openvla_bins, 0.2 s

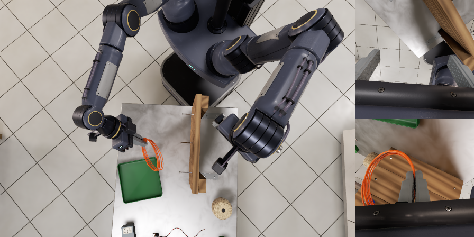R -122 83 837, 59 39 71, -16 -80 57, 2. L 148 57 655, 1 13 99, -67 -73 10, 110. Camera 1847, -1 -13 -99

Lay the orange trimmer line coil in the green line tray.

119 146 127 104 111 131 0 128 128 128 128 128 128 255
